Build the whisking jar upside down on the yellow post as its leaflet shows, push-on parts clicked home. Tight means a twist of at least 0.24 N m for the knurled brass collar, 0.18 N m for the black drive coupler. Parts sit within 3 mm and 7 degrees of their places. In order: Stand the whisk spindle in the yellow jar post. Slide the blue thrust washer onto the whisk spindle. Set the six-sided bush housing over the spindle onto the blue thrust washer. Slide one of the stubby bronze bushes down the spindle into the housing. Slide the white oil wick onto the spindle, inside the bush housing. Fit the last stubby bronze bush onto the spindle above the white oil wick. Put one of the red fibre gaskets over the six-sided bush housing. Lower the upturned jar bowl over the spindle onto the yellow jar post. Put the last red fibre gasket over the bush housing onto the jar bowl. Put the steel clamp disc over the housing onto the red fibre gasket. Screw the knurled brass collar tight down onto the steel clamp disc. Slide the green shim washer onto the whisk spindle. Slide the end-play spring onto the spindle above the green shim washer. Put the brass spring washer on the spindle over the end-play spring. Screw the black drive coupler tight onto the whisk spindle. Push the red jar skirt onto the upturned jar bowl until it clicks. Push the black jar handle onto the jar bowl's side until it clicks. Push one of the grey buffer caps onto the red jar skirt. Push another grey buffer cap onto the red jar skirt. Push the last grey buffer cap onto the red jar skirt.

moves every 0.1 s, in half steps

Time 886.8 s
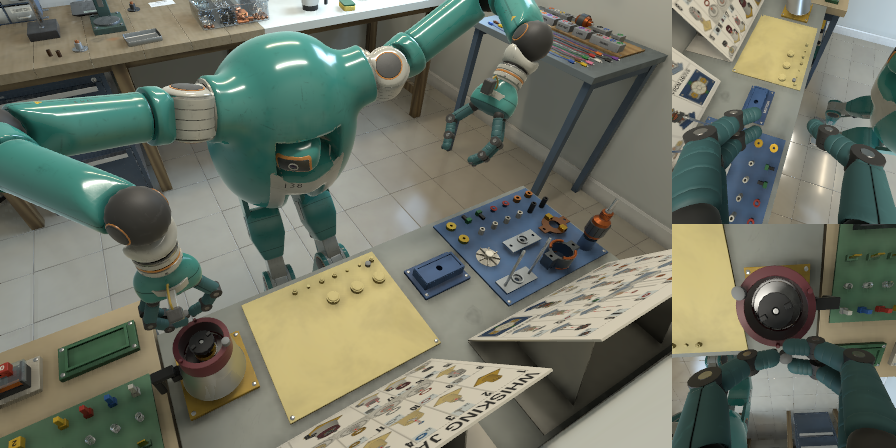C546 R441641332500600500411500454004t500487629i512507630m488511631e377580368 L566616415452576457433500574050t500534646i512467647m488467647e595571515

hold
hold
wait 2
R506510506
R512520510
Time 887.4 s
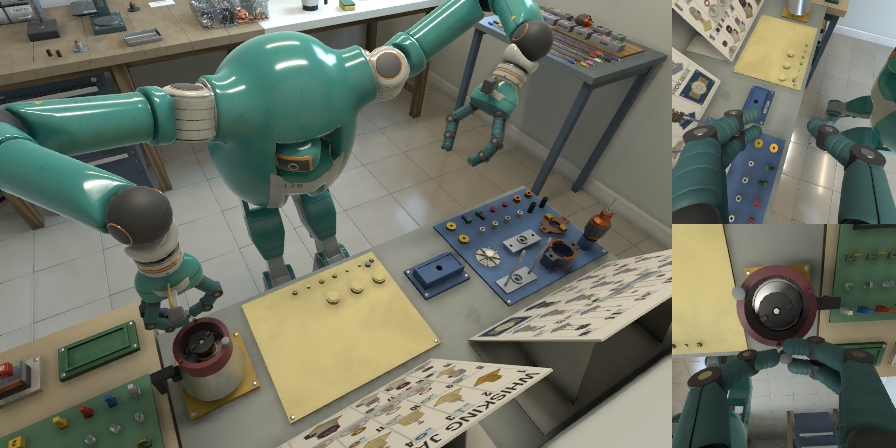C546 R442641332499600500411500454004t500487629i512507630m488511631e377580367 L566616415452576457433500574050t500534646i512467647m488467647e595571515

R510522508
R504518504
R500514500500500498500
R500512500
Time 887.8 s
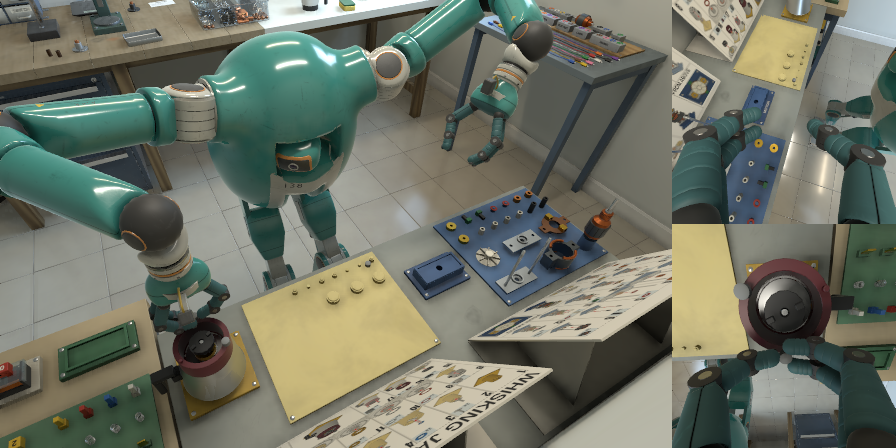C546 R443645333500600500411500454004t500487629i512507630m488511631e378581367 L566616415452576457433500574050t500534646i512467647m488467647e595571515

R500508500
Rm500498499
R500500500t500501500
hold
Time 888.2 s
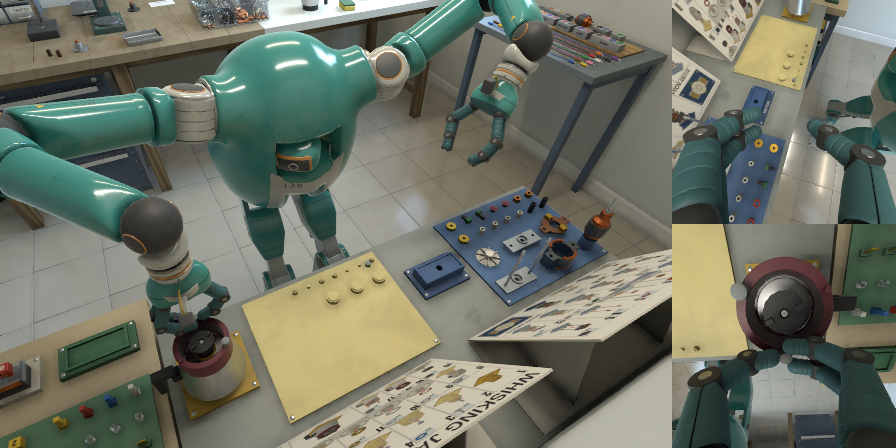C546 R443646333500600500411500454004t500487629i512507630m488511631e378581367 L566616415452576457433500574050t500534646i512467647m488467647e595571515

Ri500499500
hold
hold
Ri500501500m500499500
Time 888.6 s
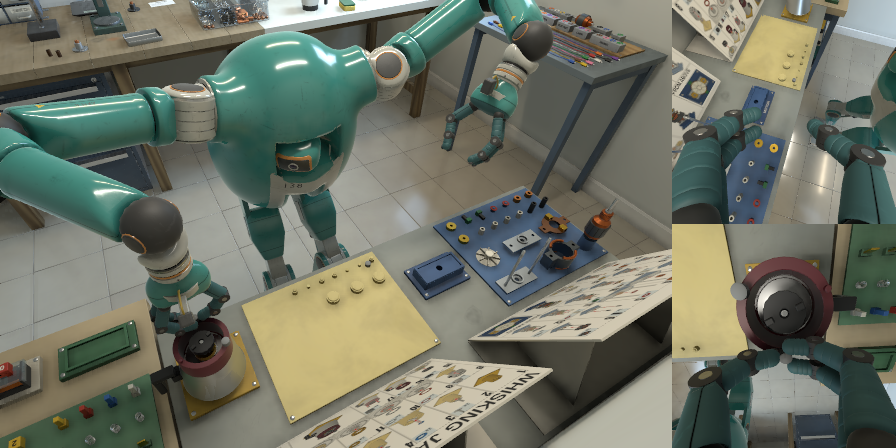C546 R443646333500600500411500454004t500487630i512507630m488511630e378581367 L566616415452576457433500574050t500534646i512467647m488467647e595571515

Rt500499500m500501500
Rt500497500i500503500m500502500
Rm500502500
Rm500502500
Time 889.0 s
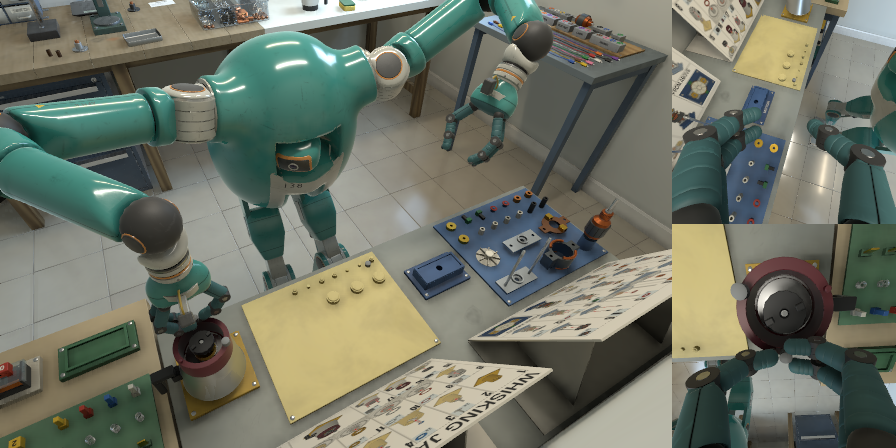C546 R443646333500600500411500454008t500485630i512509630m488512631e378581367 L566616415452576457433500574050t500534646i512467647m488467647e595571515

Rt500501500i500504500m500501500
R502494502t500501500
R504490504t500505500i500496501m500496500
R504492504t500506500i500496501m500495500
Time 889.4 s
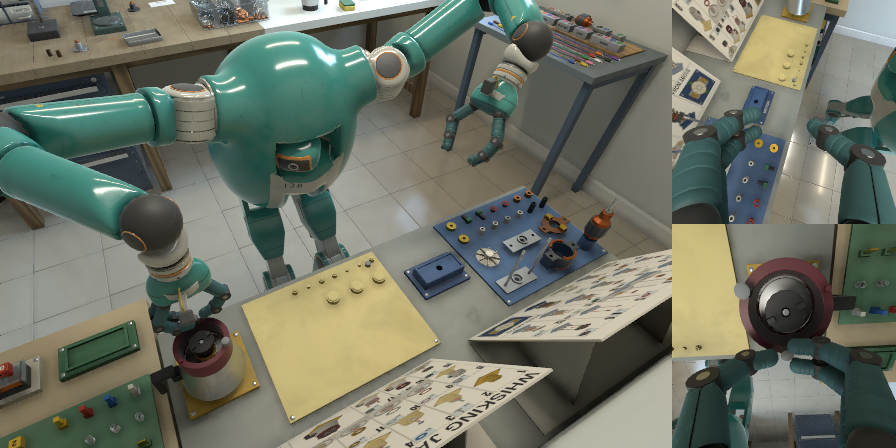C546 R443645334500600500411500454009t500486630i512512630m488513631e378581367 L566616415452576457433500574050t500534646i512467647m488467647e595571515

Ri500496500m500495500
Rt500504500i500495500m500495500
Rt500504500m500495500
R500508498t500500499i500499500m500499500
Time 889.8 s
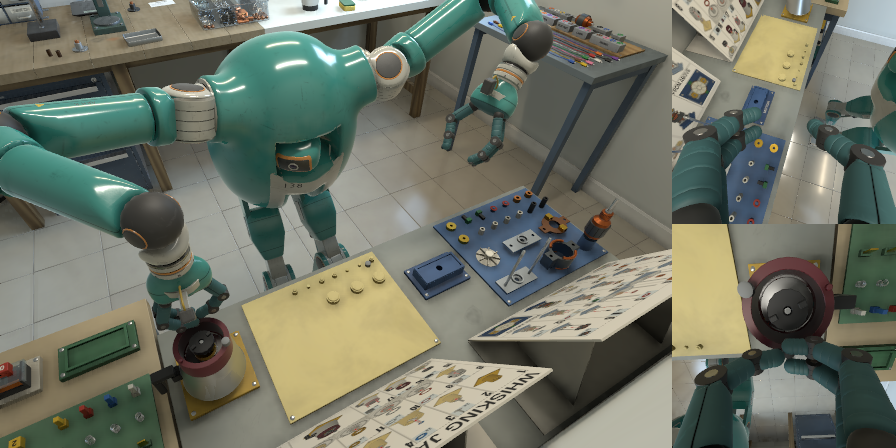C546 R444645334500600500411500454000t500492630i512505631m488506631e378581367 L566616415452576457433500574050t500534646i512467647m488467647e595571515

R502516498t500503497i500497498m500497498
R502522496t500504497i500497498m500497499
R502528494t500503499i500498500m500498501
R502532492
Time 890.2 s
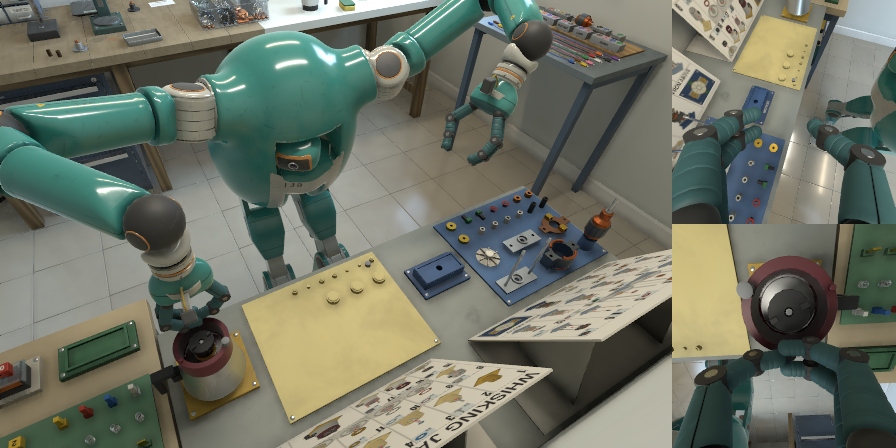C546 R444646334500600500411500454000t500493628i512503628m488503627e378581366 L566616415452576456433500574050t500534646i512467647m488467647e595570515

R504538490
hold
R502534490502498500500
R502526492
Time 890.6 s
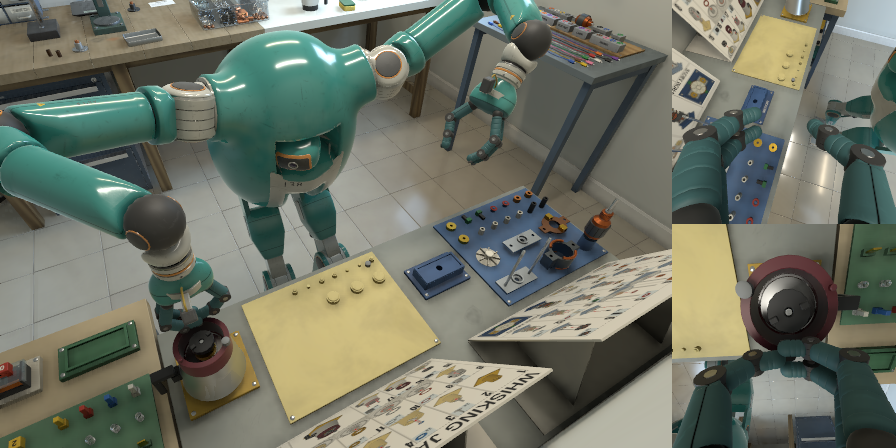C546 R444646334500600499411500454000t500493627i512502627m488503626e378581366 L566616416452576456433500574050t500534646i512467647m488467647e595571515

R500514494502500500500
R500504496
R500498498
R500498498m500500502
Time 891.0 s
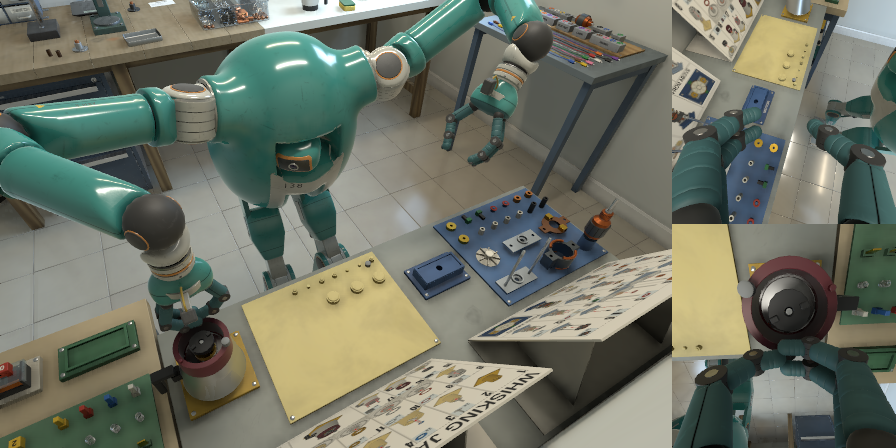C546 R444646334500600500411500454000t500493628i512503629m488503628e378581367 L566617415452576457433500574050t500534646i512467647m488467647e595571515

hold
hold
hold
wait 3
Ri500501500m500501500
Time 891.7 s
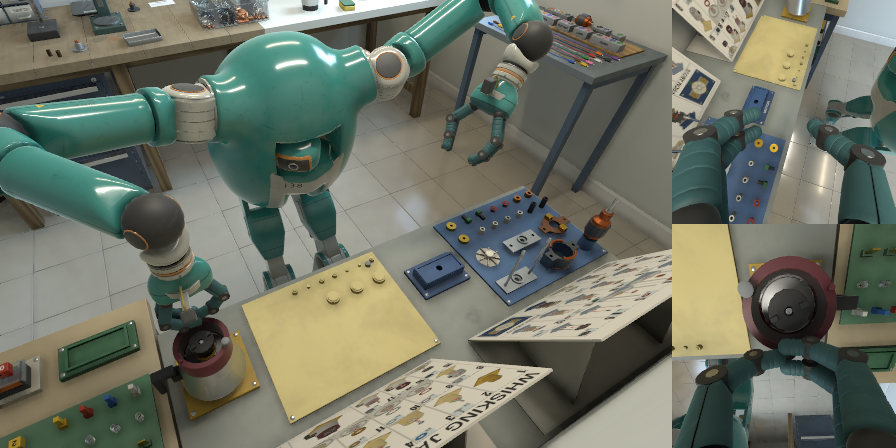C546 R444645334500600500411500454000t500493629i512503630m488503629e378581367 L566616415452576457433500574050t500534646i512467647m488467647e595571515

Rt500497500i500505501m500505501
Rt500492501i500510501m500510502
Rt500491501i500511501m500511502
Ri500511501m500512502
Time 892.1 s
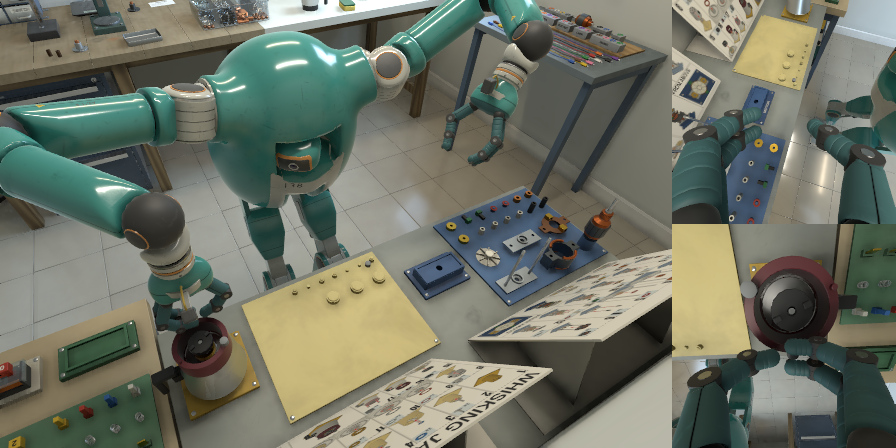C546 R444645334500600500411500454004t500487629i512509629m488507628e378581367 L566616415452576457433500574050t500534646i512467647m488467647e595571515

R498502498i500509502m500511503
R498502498i500506501m500509502
Ri500501500m500504501
R504490504i500499500m500499500
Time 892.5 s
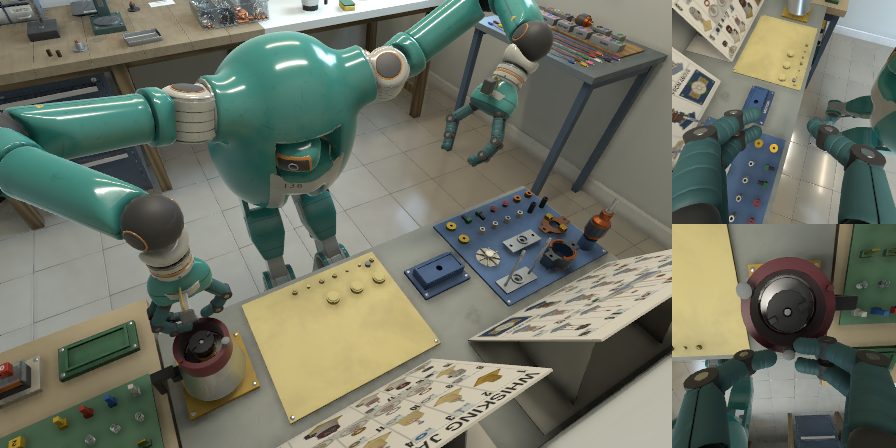C546 R444645334500600500411500454016t500484630i512517631m488518631e378581367 L566616415452576457433500574050t500534646i512467647m488467647e595571515

R510470508500502500500i500498500m500497500e504486502
R531466521500506500500
R559480540500512500500
R579502554500516500500
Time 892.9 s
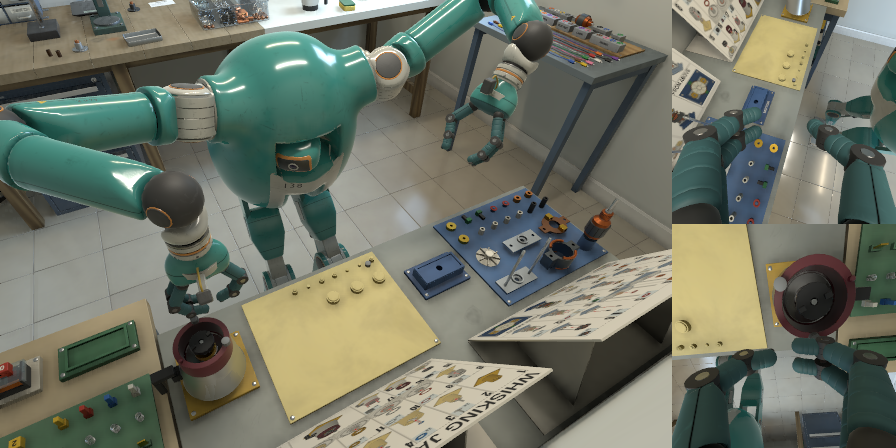C546 R453640340500600500409500459014t500484630i512515631m488516631e381578365 L566616415452576457433500574050t500534646i512467647m488467647e595571515

R586516560500516500500
R586526560500516500500e569488464
R584532558500518500500e577488466
R584532558500518498500e581494468
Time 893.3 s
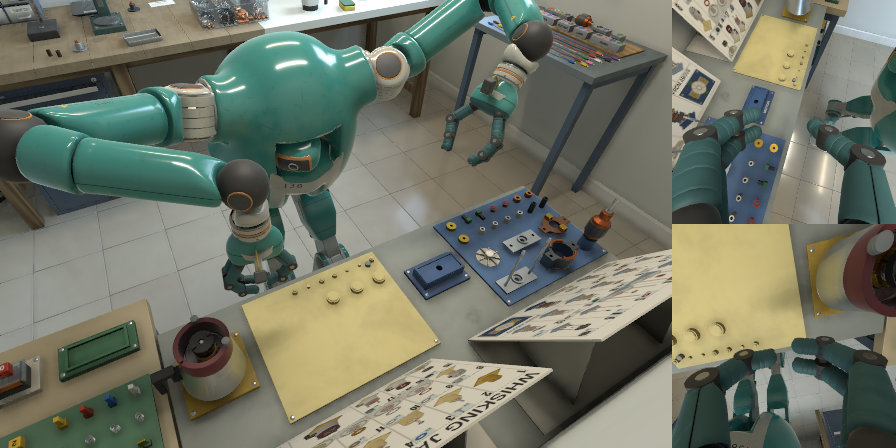C546 R469645351500600500405500470014t500484630i512515631m488515631e396576357 L566616415452576457433500574050t500534646i512467647m488467647e595571515

R584534558500516498500e589500470
R584532558500516498500e595496475
R584534558502516500500
R584532558500516498500
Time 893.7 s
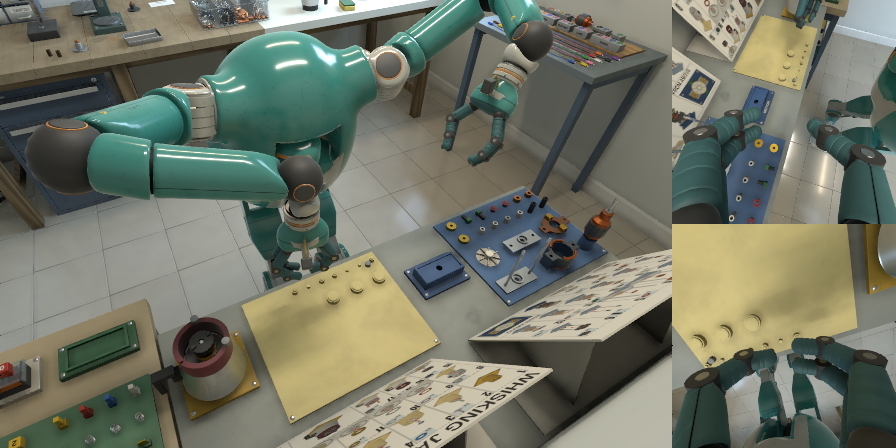C546 R490653365500600500402500483014t500484630i512515631m488515631e417576351 L566616415452576457433500574050t500534646i512467647m488467647e595570515

R582534558500518498500
R584532558500518498500
R584532558500516500500e606508507
R582532558500516500500e606512515
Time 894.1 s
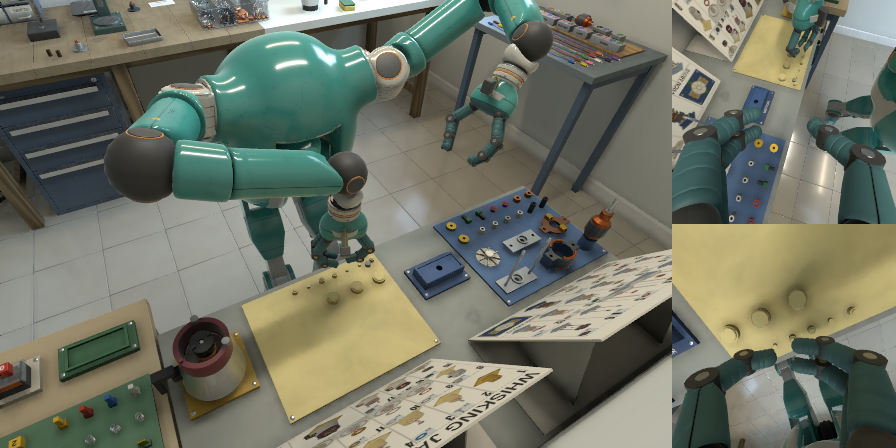C546 R505659375500600500400500494014t500484630i512515631m488515631e440578351 L566617415452576457433500574050t500534646i512467647m488467647e595571515

R582532556500516498500e603518521
R569534548500514498500e583520520
R543536531500508498500e556522514
R520530515502504498500e526516507
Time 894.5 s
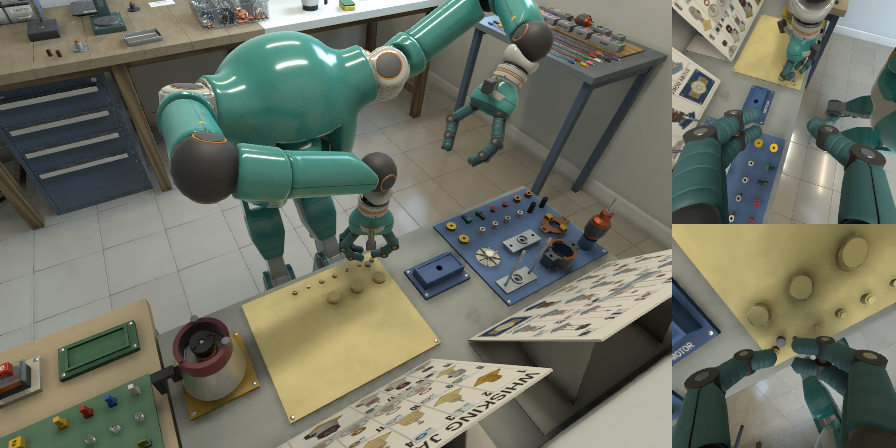C546 R520667385500600500400500504014t500484630i512515631m488515631e458582355 L567617415452576457433500574050t500534646i512467647m488467647e595571515

Re508506502
hold
hold
hold
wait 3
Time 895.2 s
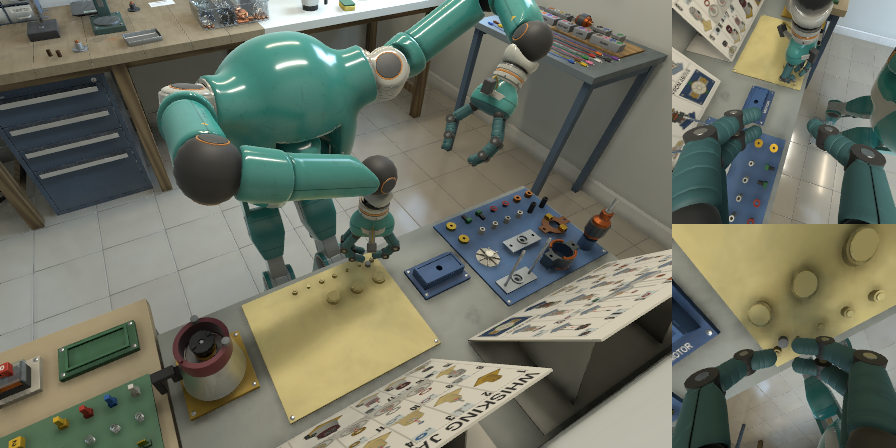C546 R521668386501600500400501504014t500484630i512515631m488515631e459583355 L566616415452576457433500574050t500534646i512467647m488467647e595571515

R504516496498510502500
R506532492498520502500
R504538494
R500532498500506500500
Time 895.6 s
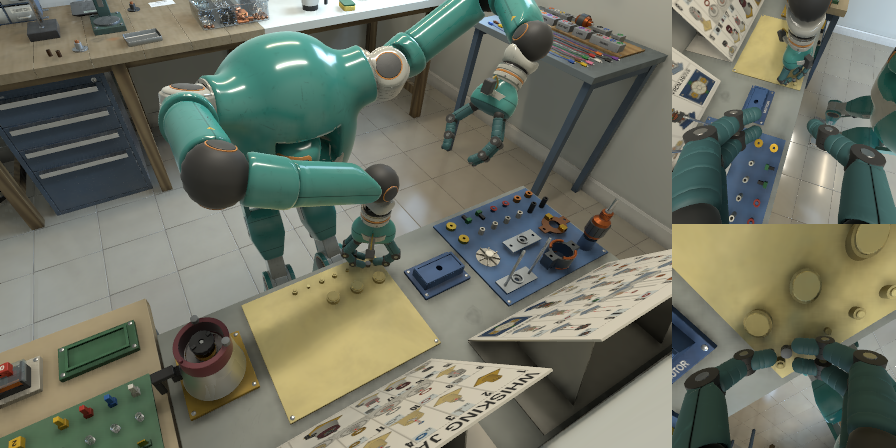C546 R521673385500600500401500513014t500484630i512515631m488515631e461586355 L566617415452576457433500574050t500534646i512467647m488467647e595571515

R500520500
hold
hold
R500502500t500499500
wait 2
Rt500504500i500495500m500495500
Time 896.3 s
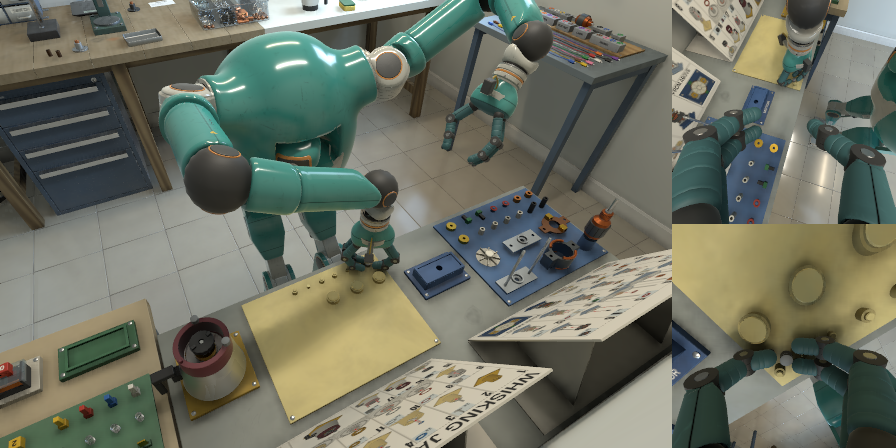C546 R521676385500600500401500514014t500484629i512515631m488515630e461587355 L566616415452576457433500574050t500534646i512467647m488467647e595571515

hold
Ri500495500m500495500
Rt500499500i500495500m500500501
Ri500495500m500501500
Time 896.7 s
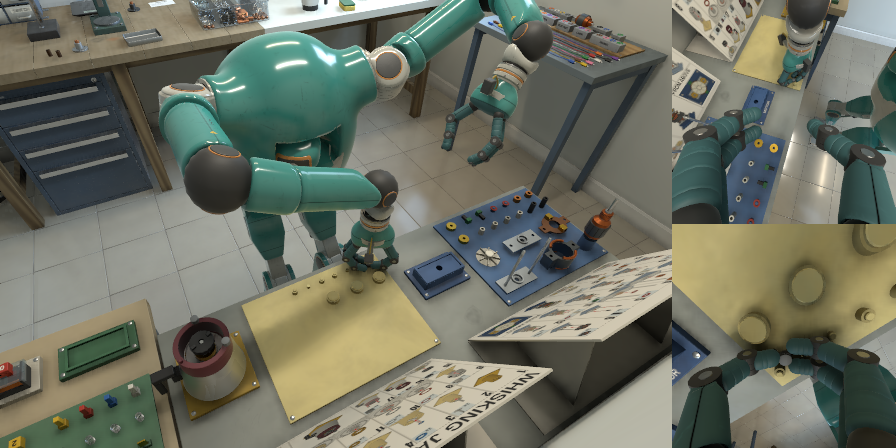C546 R521676385500600500401500514006t500487629i512510630m488512630e461587355 L566616415452576457433500574050t500534646i512467647m488467647e595571515

R500500500i500495500
Ri500501500m500499500
Rt500502500i500501500m500498500
R500502500i500501500
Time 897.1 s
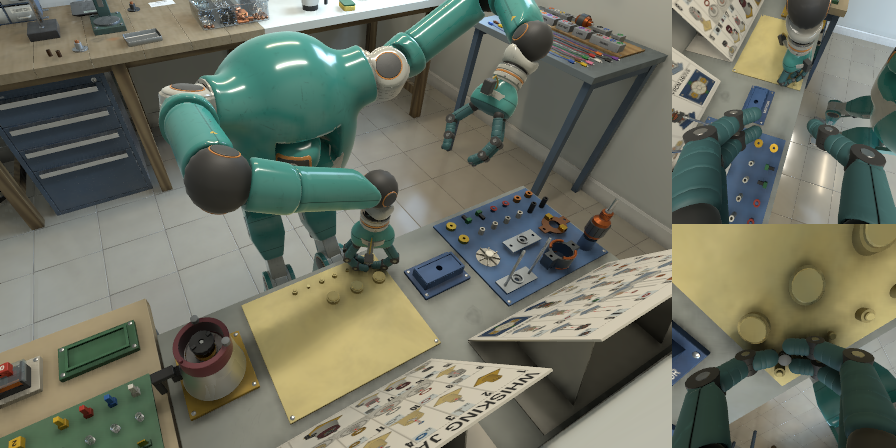C546 R521676385500600500401500514006t500486629i512507630m488512630e461587355 L566616415452576457433500574050t500534646i512467647m488467647e595571515

hold
hold
R500492500i500499500
R498478500
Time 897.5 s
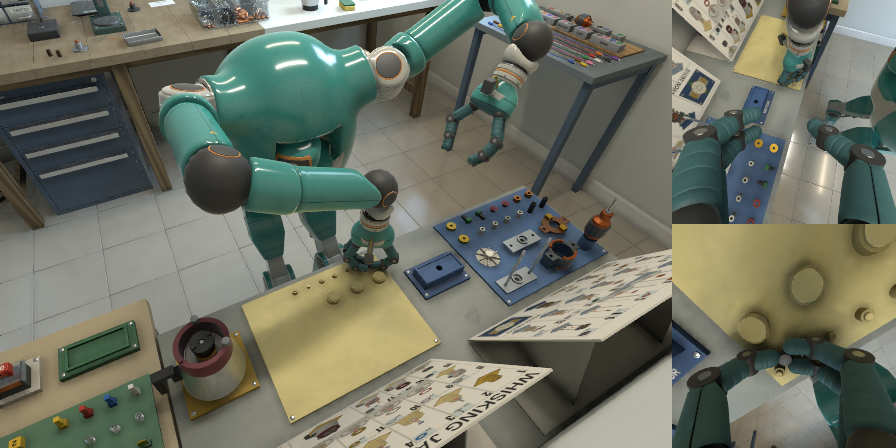C546 R521675385500600500401500514005t500487629i512507630m488512631e461587355 L566617415452576457433500574050t500534646i512467647m488467647e595571515

R492460492m500497499
R479450481500502500500
R455452461500506500500
R434458442500510500500
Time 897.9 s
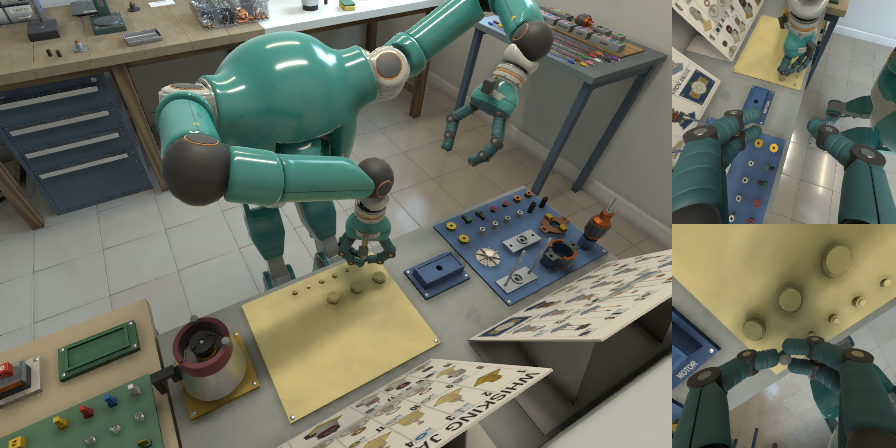C546 R516666380500600499401500516005t500487629i512507630m488511631e453581353 L567616415452576457433500574050t500534646i512467647m488467647e595571515

R424462432500512500500
R422464432500512500500e400478489
R422464432500512502500e404478497
R424464434500512502500e404486501
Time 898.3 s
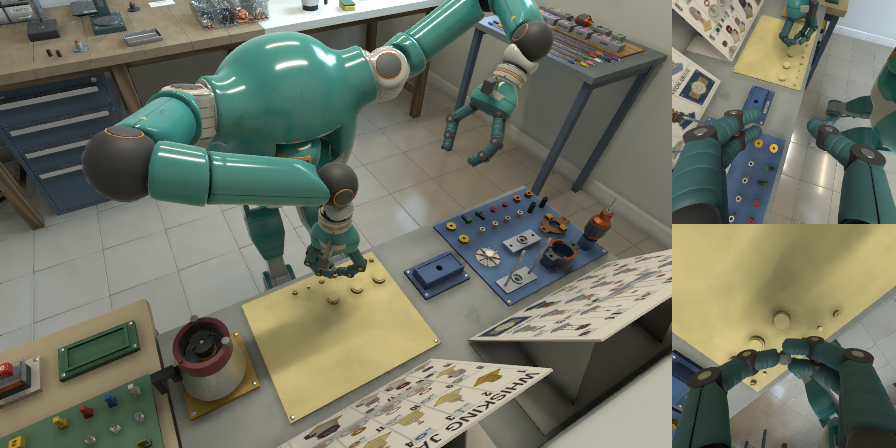C546 R499658366500600500403500525005t500487629i512507630m488511631e431577350 L566616415452576457433500574050t500534646i512467647m488467647e595571515

R426464434500512500500e406488507
R422466432500512502500e408494510
R424464432500512502500e414492516
R424464432500512502500
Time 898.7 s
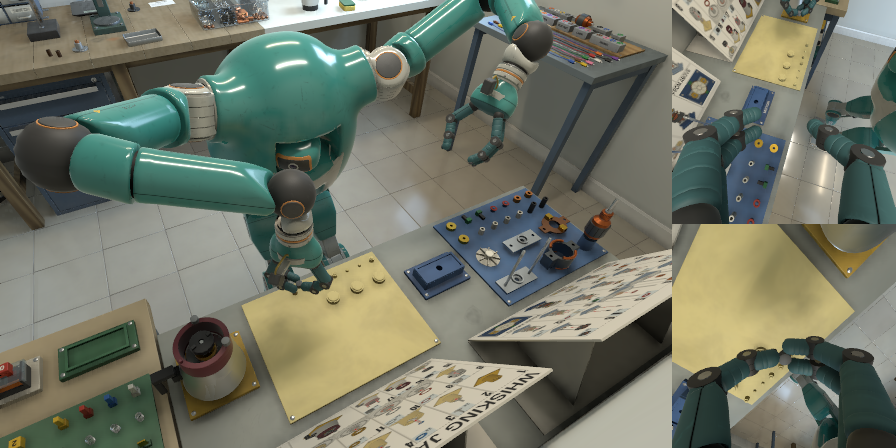C546 R483650352500600500406500533005t500487629i512507630m488511631e411575352 L566617415452576457433500574050t500534646i512467647m488467647e595571515

R424462432500512500500
R424464434500512500500
R422468432500512502500
R422472432500512502500
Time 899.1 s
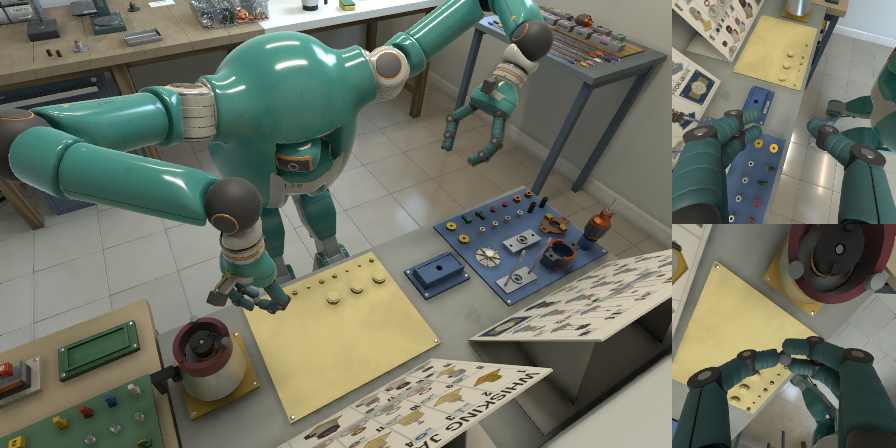C546 R466643338500600500409500541005t500487629i512507630m488511631e395576357 L566616415452576457433500574050t500534646i512467647m488467647e595571515

R422480430500512500500e453502523
R422484430498514500500
R420486428498514502500
R424490434500512502500
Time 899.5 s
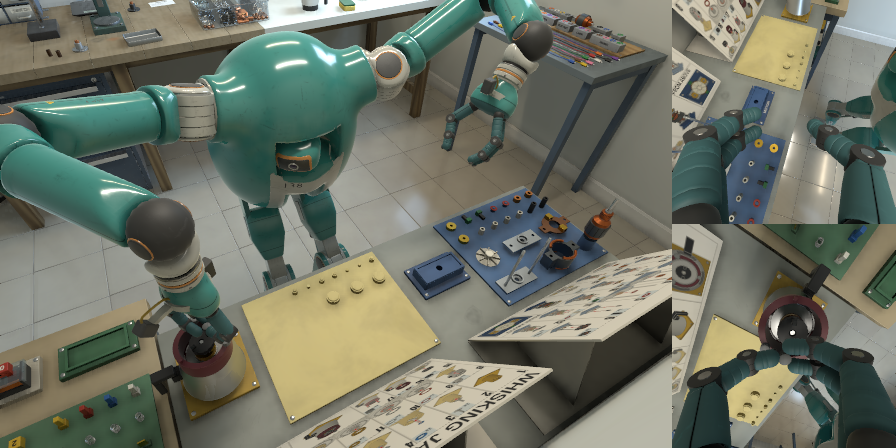C546 R449639323500600500414500550005t500487629i512507630m488511631e386577362 L566616415452576457433500574050t500534646i512467647m488467647e595570515

R445504451500508500500
R467518471
R486516486
hold
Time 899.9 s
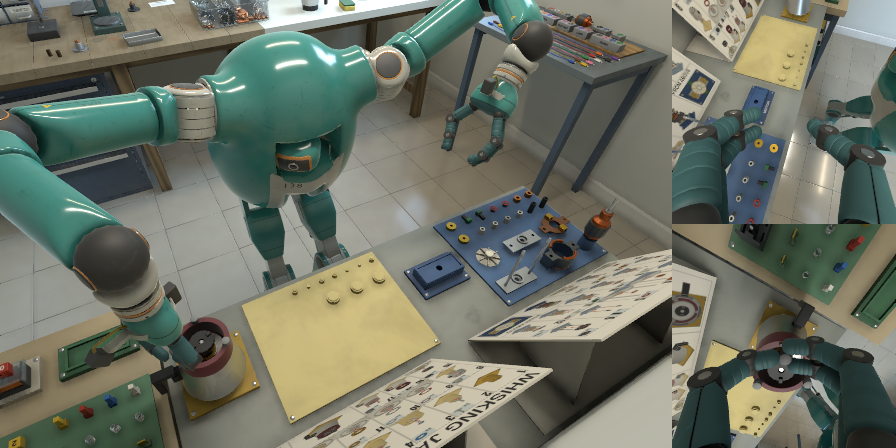C546 R440641316500600500415500553005t500487629i512507630m488511631e384579363 L566616415452576457433500574050t500534646i512467647m488467647e595570515

hold
R502500500500502500500
hold
hold
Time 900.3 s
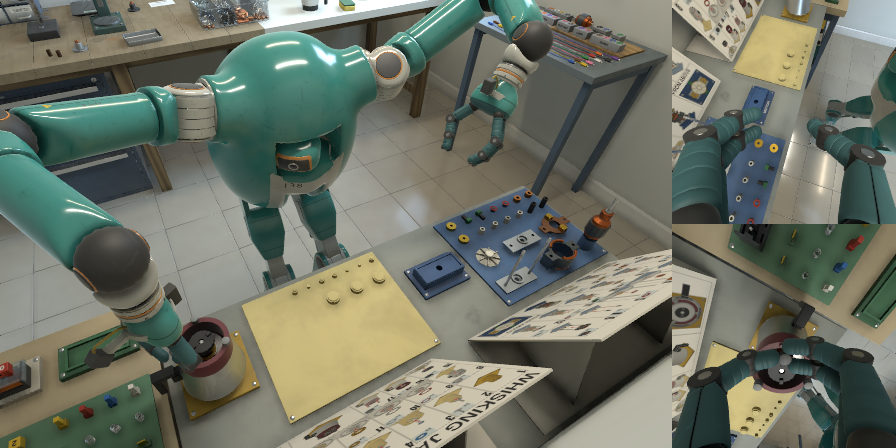C546 R440641315500600500416500554005t500487629i512507630m488511631e384579363 L566616415452576457433500574050t500534646i512467647m488467647e595570515

hold
R504510500
R508520500502500500500
R508522500
R504516498
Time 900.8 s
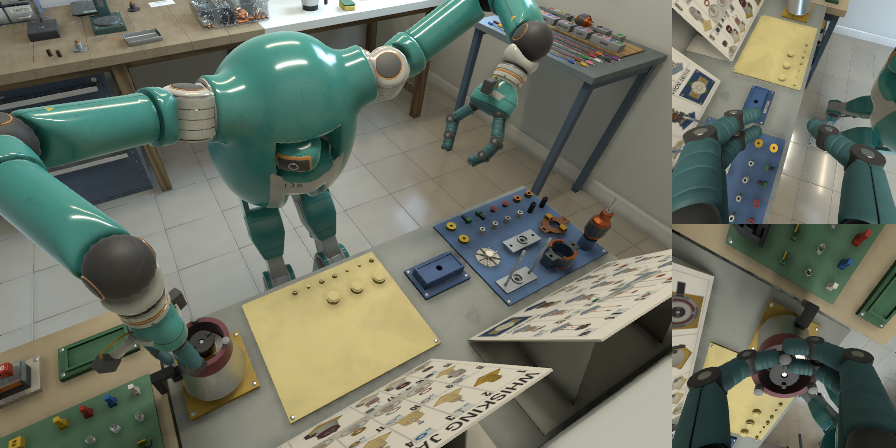C546 R442644315500600501416500554005t500487629i512507630m488511631e385580362 L566617415452576457433500574050t500534646i512467647m488467647e595570515

R500514500
R500512500
R500508500
hold
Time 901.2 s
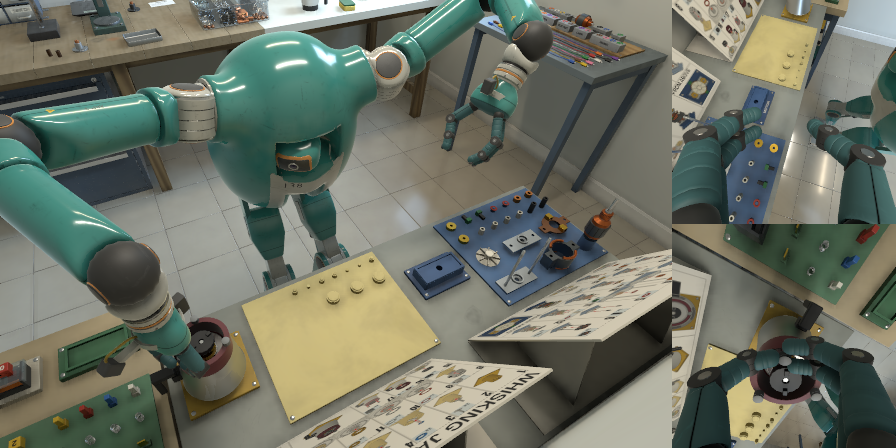C546 R442646315500600501416500554004t500487629i512507630m488511631e385580362 L566616415452576457433500574050t500534646i512467647m488467647e595570515

hold
hold
hold
Rm500499500
